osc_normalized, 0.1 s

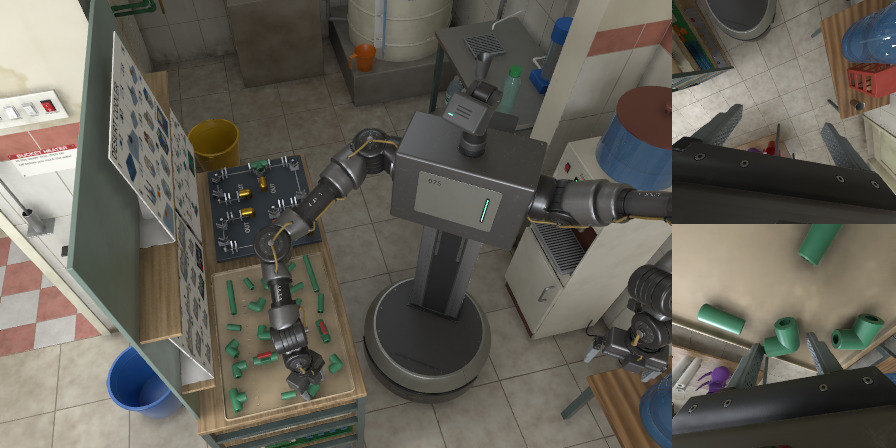R 604 -234 26, 4 20 -98, -98 22 0, 61. L 419 446 399, 0 0 -100, 0 100 0, 110. Camera 1038 70 1549, -53 -25 -81, -38 92 -3

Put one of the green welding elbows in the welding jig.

[0.000, 0.001, -0.003, 0.000, 0.000, 0.000, 0.29, 0.000, 0.000, 0.000, 0.000, 0.000, 0.000, -1.00]
